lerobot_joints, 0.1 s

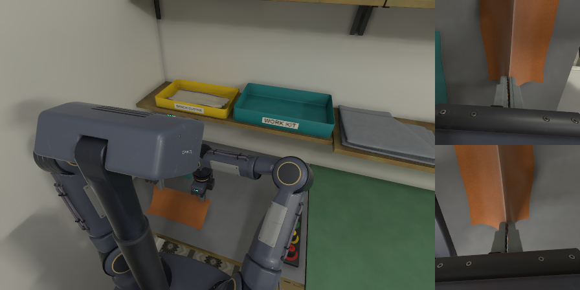R joints -10 46 49 97 -46 76 -13, 370 56 83, -1 1 -100, 100 0 -1, 2. L joints -32 9 -32 115 -18 59 -81, 369 247 84, 0 0 -100, -100 1 0, 2. Torso joints 334. Base. Camera -167 -180 819, 74 24 -62, 32 -95 1
{"right_j1.pos": -10.4, "right_j2.pos": 45.8, "right_j3.pos": 49.3, "right_j4.pos": 96.7, "right_j5.pos": -45.6, "right_j6.pos": 76.0, "right_j7.pos": -13.4, "right_grip.pos": 2, "left_j1.pos": -31.8, "left_j2.pos": 8.6, "left_j3.pos": -32.2, "left_j4.pos": 114.8, "left_j5.pos": -18.0, "left_j6.pos": 59.3, "left_j7.pos": -81.2, "left_grip.pos": 2, "t1.pos": 333.8, "forward.pos": 0.0, "left.pos": 0.0, "turn_left.pos": 0.0}

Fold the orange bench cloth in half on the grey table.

{"right_j1.pos": -10.8, "right_j2.pos": 44.1, "right_j3.pos": 50.7, "right_j4.pos": 94.8, "right_j5.pos": -43.8, "right_j6.pos": 79.2, "right_j7.pos": -14.2, "right_grip.pos": 2, "left_j1.pos": -33.3, "left_j2.pos": 6.0, "left_j3.pos": -31.4, "left_j4.pos": 112.7, "left_j5.pos": -18.9, "left_j6.pos": 64.2, "left_j7.pos": -79.9, "left_grip.pos": 2, "t1.pos": 334.1, "forward.pos": 0.0, "left.pos": 0.0, "turn_left.pos": 0.0}
